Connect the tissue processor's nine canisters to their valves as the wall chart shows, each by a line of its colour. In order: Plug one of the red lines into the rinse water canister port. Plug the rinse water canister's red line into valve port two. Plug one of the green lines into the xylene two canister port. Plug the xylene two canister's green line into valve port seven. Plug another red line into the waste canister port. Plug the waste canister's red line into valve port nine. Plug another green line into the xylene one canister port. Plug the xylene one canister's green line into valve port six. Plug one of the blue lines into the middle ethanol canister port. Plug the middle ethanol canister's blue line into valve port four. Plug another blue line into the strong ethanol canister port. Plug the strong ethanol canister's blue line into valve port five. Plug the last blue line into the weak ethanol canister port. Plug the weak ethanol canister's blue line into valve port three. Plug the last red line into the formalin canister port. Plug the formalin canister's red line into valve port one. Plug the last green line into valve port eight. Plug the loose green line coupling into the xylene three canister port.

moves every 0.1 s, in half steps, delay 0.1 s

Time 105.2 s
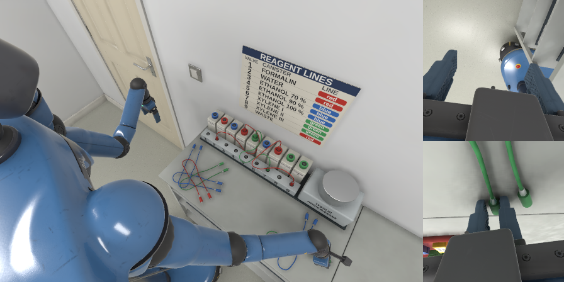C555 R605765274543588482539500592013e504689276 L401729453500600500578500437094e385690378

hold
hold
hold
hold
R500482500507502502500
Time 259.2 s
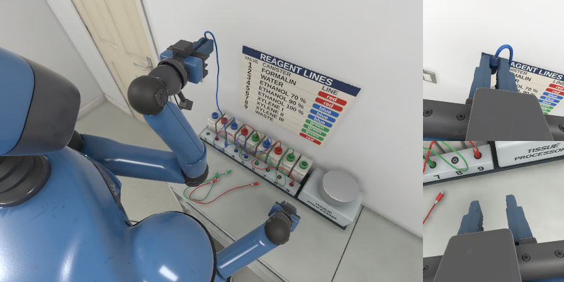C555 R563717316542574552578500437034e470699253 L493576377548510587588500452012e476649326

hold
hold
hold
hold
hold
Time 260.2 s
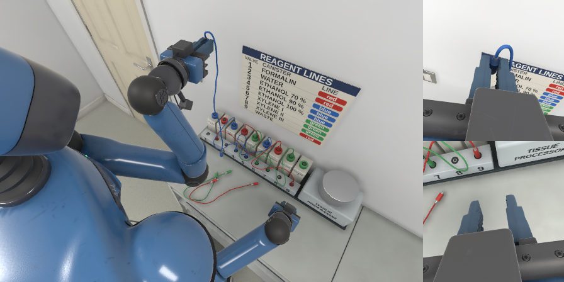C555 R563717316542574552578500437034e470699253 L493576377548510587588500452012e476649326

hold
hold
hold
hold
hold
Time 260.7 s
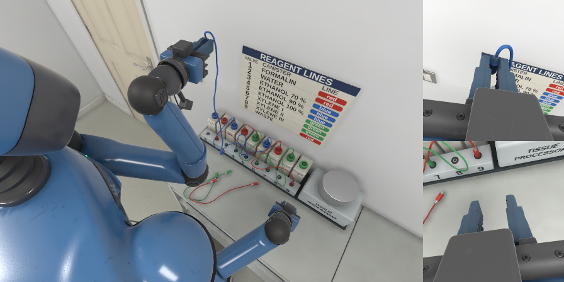C555 R563717316542574552578500437034e470699253 L493576377548510587588500452012e476649326

hold
hold
hold
hold
hold
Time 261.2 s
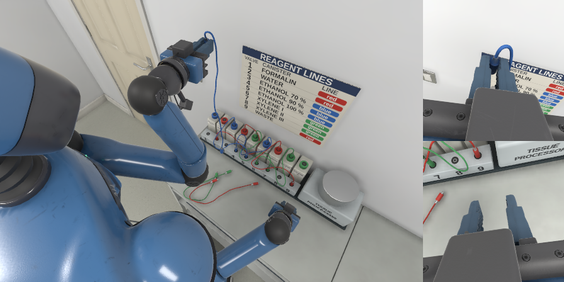C555 R563717316542574552578500437034e470699253 L493576377548510587588500452012e476649326

hold
hold
hold
hold
hold
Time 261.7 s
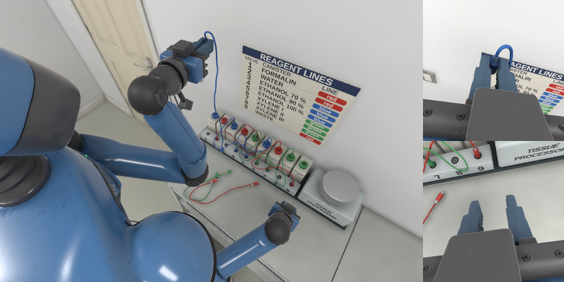C555 R563717316542574552578500437034e470699253 L493576377548510587588500452012e476649326

hold
hold
hold
hold
hold
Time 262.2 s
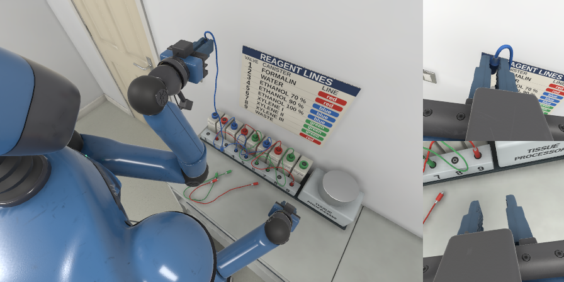C555 R563717316542574552578500437034e470699253 L493576377548510587588500452012e476649326

hold
hold
hold
hold
hold
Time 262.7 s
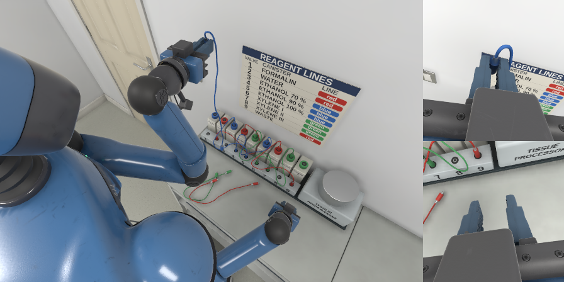C555 R563717316542574552578500437034e470699253 L493576377548510587588500452012e476649326

hold
hold
hold
hold
hold
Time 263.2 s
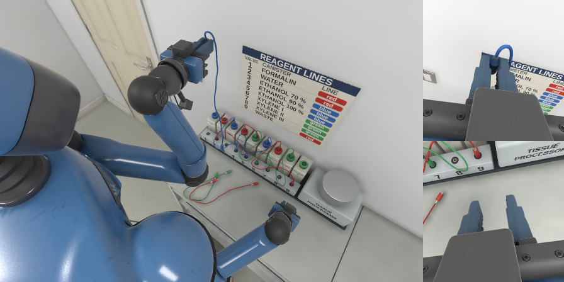C555 R563717316542574552578500437034e470699253 L493576377548510587588500452012e476649326

hold
hold
hold
hold
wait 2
L488518502496494501500
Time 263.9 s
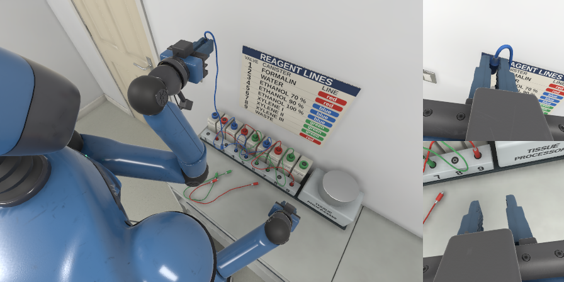C555 R563717316542574552578500437034e470699253 L493576377548510587588500452012e476649326

L477538506492486501500
L463560509488476502500
L454574513487470505500
L449582512487466505500
L449584512491464503500
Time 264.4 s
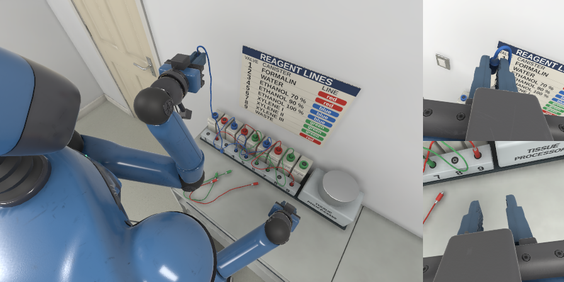C555 R563717316542574552578500437034e470699253 L485591379530519593595499470012e470661324

L449584512494464502500
L447584513497462503500
L447584513499462503500
L450582514503464501500
L450582514507464502500
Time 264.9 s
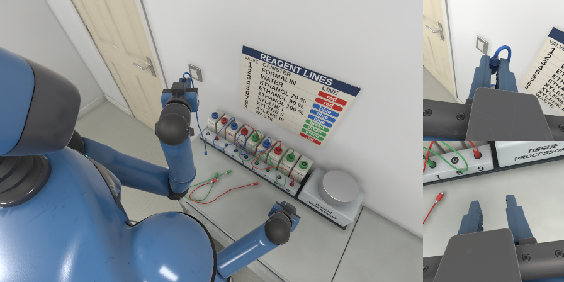C555 R563717316542574552578500437034e470699253 L471614383496523597600500504012e451680326

L449584512510464503500
L451584511511468502500
L457586509511472502500
L470588506505484502500
L486590503
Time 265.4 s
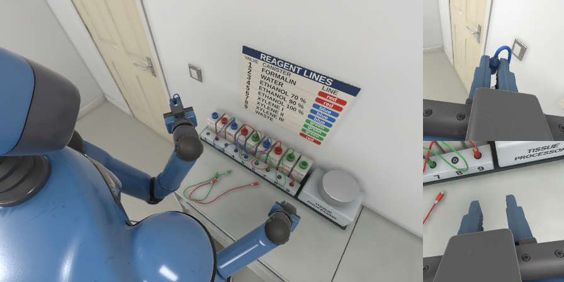C555 R563717316542574552578500437034e470699253 L459635386469513594595500532012e431692327

L496594499494502500500
L500594500489506500500
L505592507487510500500
L509590520485514501500
L521584546477522502500
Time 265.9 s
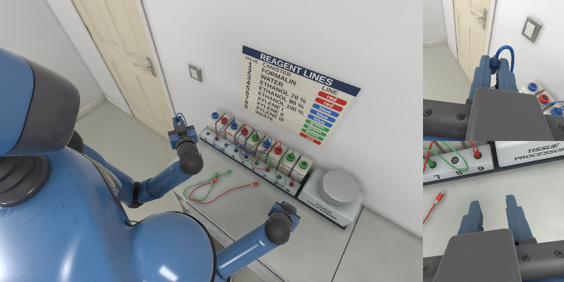C555 R563717316542574552578500437034e470699253 L457663388471519594596504528012e408699326

L533576569471530502500
L540570581470536500500
L543566584474540499500
L543566584478542499500
L541566585482546498500
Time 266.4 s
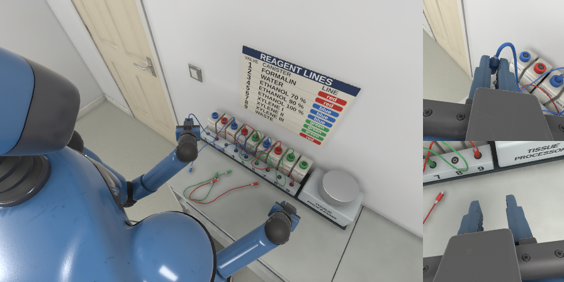C555 R563717316542574552578500437034e470699253 L467684407499542591600508497012e403699328

L541564585486548497500
L541562585490546497500
L544562586494546496500
L544560586497546492500
L541554579501540491500
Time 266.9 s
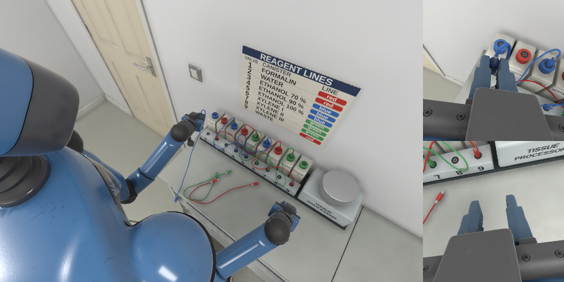C555 R563717316542574552578500437034e470699253 L477701428533551579591504459012e402699331

L539546573505532492500
L539538567505522496500
L539528560504512499500
L534520547
L527514533502502499500
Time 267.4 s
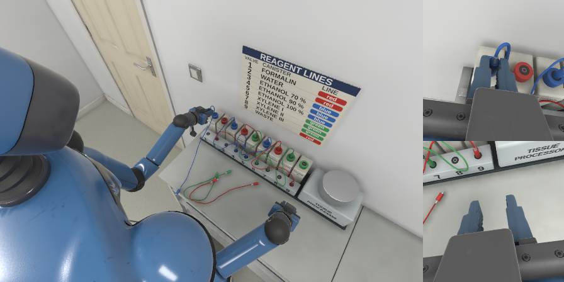C555 R563717316542574552578500437034e470699253 L489715449555547569578500438012e410696345

L517504517
hold
hold
hold
hold
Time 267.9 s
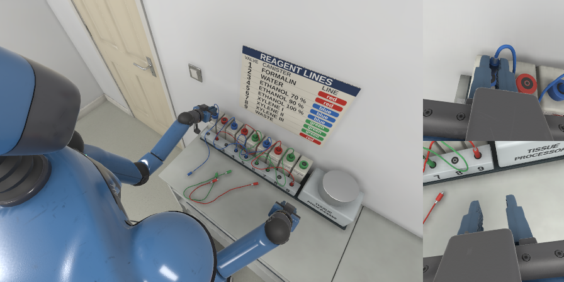C555 R563717316542574552578500437034e470699253 L492716452556547569578500437012e412695347

hold
L501500502
hold
hold
L500498500
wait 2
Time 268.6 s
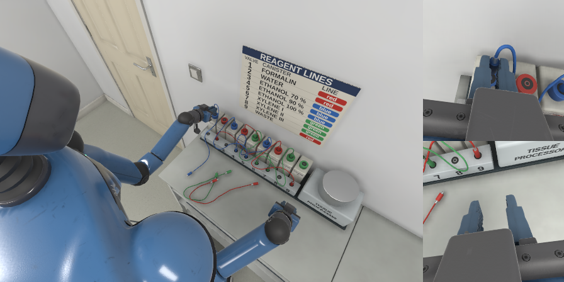C555 R563717316542574552578500437034e470699253 L492716452556547569578500437012e412695348

hold
L500508500
L499516498
L499520498
L500518500
L500516500498500501500
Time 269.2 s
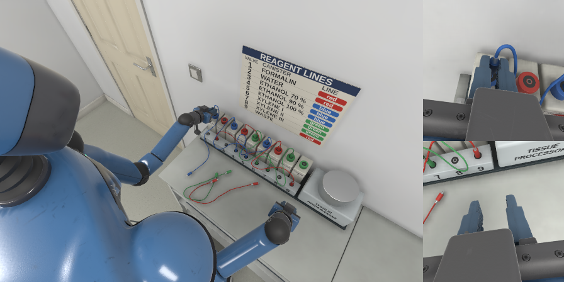C555 R563717316542574552578500437034e470699253 L492720452556547569578500437012e412695347

L500516500
L499522498497500503500
L499530498495500504500
L499546498493500505500
L499560498492500507500
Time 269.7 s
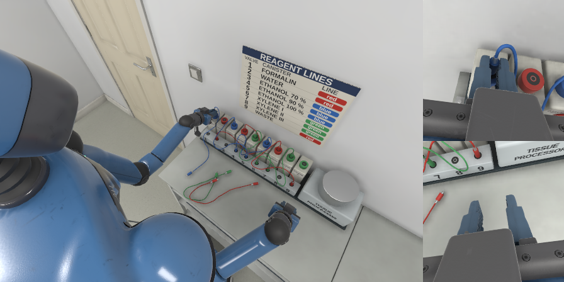C555 R563717316542574552578500437034e470699253 L492722452555547569578500437012e412695348

L499556498490500508500
L497550499
L497536499489500506500
L499518498493500505500
L499506498496500501500
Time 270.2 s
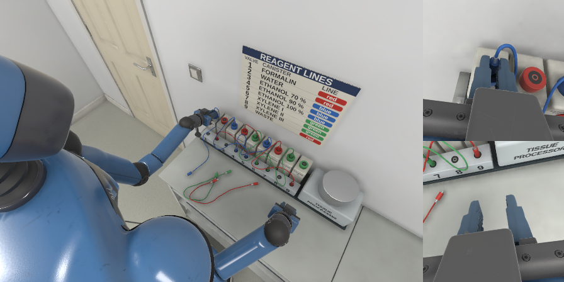C555 R563717316542574552578500437034e470699253 L492723452556546569578500438012e412695347

L500496500498502501500
L500494500
L500492500500500500500
hold
hold
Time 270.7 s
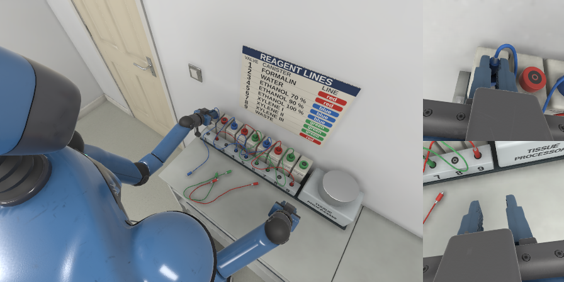C555 R563717316542574552578500437034e470699253 L492723452556547569578500437012e412695347

L499494498502500499522
hold
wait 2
L499496498
hold
L497502497
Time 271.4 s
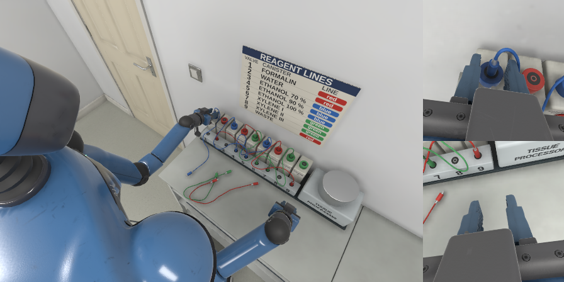C555 R563717316542574552578500437034e470699253 L492722452556546569578500437034e411695347

L488500483
L473494465
L454490442
L441486426498500501500
L434492413493500509500
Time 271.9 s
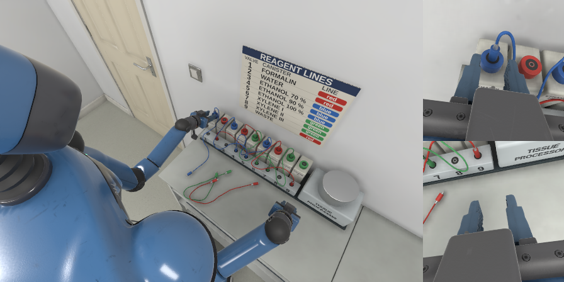C555 R563717316542574552578500437034e470699253 L486721445556546569578500437034e406698340

L435504409485502518505
L446528411472504534500
L456548414460506549509
L459558415455508557500
L461560416451510558504
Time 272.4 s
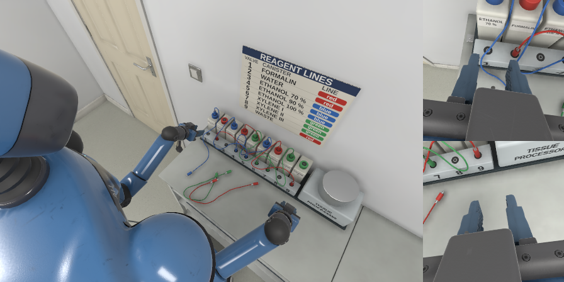C555 R563717316542574552578500437034e470699253 L469727418540575552574507434043e397700327

L461558416448510557500
L460558414446510556504
L460558414445510554500
L461556416446512551500
L470554424457510541500
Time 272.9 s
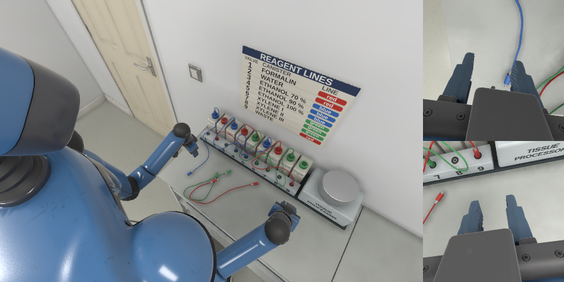C555 R563717316542574552578500437034e470699253 L458743395496600507563508423051e406698336

L482554432468508529500
L490544448479504518500
L496530465487502511500
L500516481493500505500
hold
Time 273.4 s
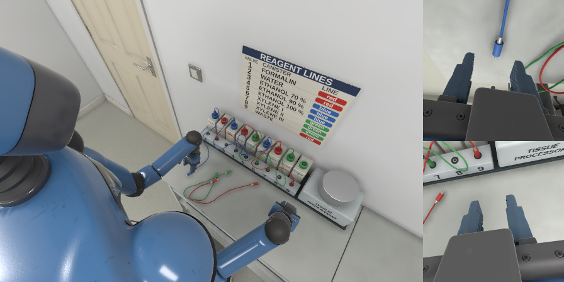C555 R563717316542574552578500437034e470699253 L455754381476596486558503418051e409698337

hold
hold
L498516501492500507483
L497534499486502514500
L499536498488502513500
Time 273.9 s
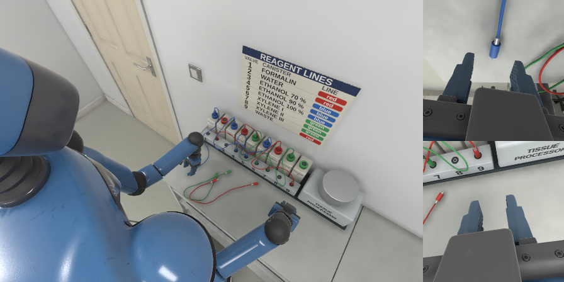C555 R563717316542574552578500437034e470699253 L454758380471593480558500418043e412697340

L499532498493500509500
L500528500
L500522500
L497512499
hold
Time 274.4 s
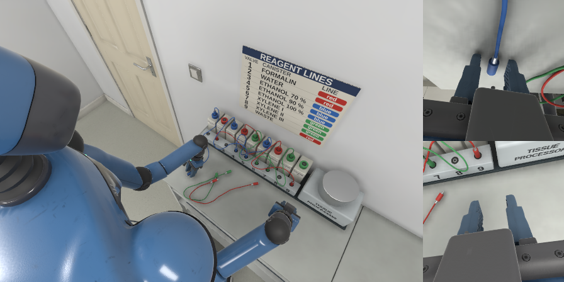C555 R563717316542574552578500437034e470699253 L454765380467591477558500418034e415696342

L500504500
L500504500500500500466
hold
hold
hold
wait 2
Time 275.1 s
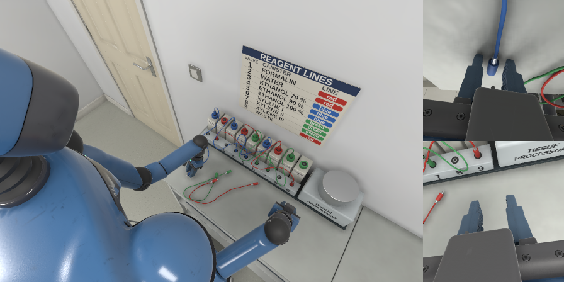C555 R563717316542574552578500437034e470699253 L455765380467592477558500418022e415696342

L497504499
hold
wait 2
L497484499505500496500
L500460500512498491500
L510432505525494482500
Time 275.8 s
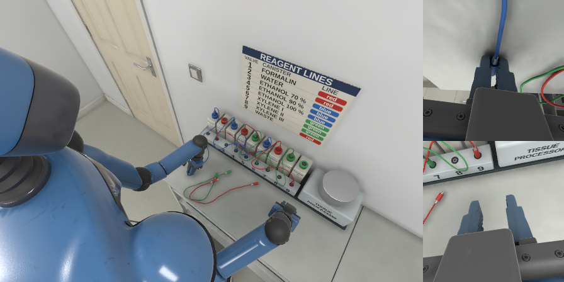C555 R563717316542574552578500437034e470699253 L454762380469593479558501418012e412697340

L521418511537492474500
L544434522547490464500
L564460536553488457500
L577476542555488452500
L580482545556488448500
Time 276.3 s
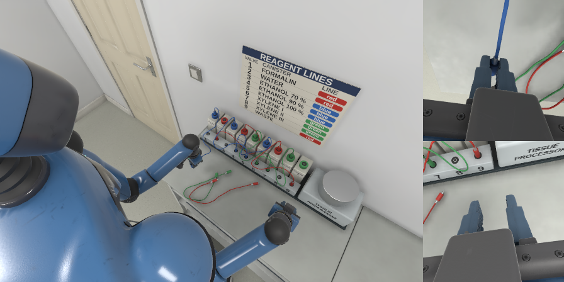C555 R563717316542574552578500437034e470699253 L466747387500598517567513427012e401699329

L580482545555488446500
L580482545554488444500
L580482545552490443500
L578482544550492444500
L575486547544494452500
